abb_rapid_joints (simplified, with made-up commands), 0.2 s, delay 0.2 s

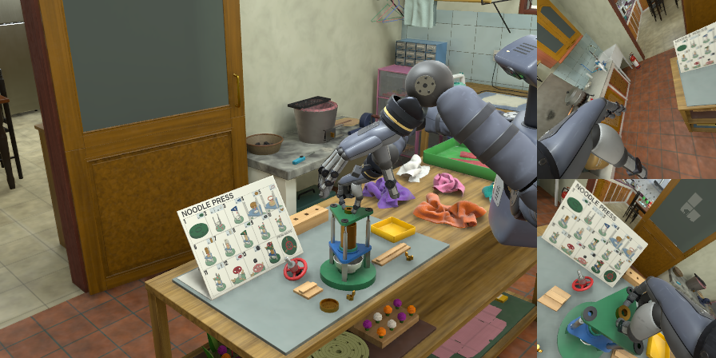R joints 87 39 -95 119 48 -99 111, 512 -162 247, 3 -2 -100, 85 -52 4, 12, tips 15 28 124, 15 66 125, 6 45 63, -10 42 56, -22 41 51. L joints 10 105 30 95 104 -91 13, 415 475 579, 0 0 -100, -100 0 0, 96, tips 15 12 123, 21 -106 124, 4 -106 125, -13 -107 122, -28 -104 102. Torso joints 784. Base. Camera 317 1412 978, 25 -89 -37, -97 -26 -3
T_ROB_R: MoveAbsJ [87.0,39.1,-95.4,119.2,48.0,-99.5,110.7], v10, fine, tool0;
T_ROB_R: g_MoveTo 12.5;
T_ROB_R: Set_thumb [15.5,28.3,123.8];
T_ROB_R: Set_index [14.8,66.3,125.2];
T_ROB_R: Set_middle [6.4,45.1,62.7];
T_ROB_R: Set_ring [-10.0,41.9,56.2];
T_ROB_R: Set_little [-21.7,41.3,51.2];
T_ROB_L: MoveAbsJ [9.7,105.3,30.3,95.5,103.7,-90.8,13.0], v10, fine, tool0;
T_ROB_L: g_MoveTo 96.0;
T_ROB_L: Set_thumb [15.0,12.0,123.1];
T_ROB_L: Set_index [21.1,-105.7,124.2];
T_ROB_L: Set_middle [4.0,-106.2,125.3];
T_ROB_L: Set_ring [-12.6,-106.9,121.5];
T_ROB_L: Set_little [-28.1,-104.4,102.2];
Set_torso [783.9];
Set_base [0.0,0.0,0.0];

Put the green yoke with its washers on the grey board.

T_ROB_R: MoveAbsJ [87.9,40.2,-94.7,119.0,48.7,-99.0,108.9], v60, fine, tool0;
T_ROB_R: g_MoveTo 0.0;
T_ROB_R: Set_thumb [16.3,39.9,120.7];
T_ROB_R: Set_index [16.5,54.0,122.0];
T_ROB_R: Set_middle [6.5,45.5,62.3];
T_ROB_R: Set_ring [-10.6,42.4,55.8];
T_ROB_R: Set_little [-21.5,41.7,50.8];
T_ROB_L: MoveAbsJ [9.8,105.2,30.3,95.6,103.7,-90.9,13.0], v10, fine, tool0;
Set_base [-0.1,0.0,0.0];
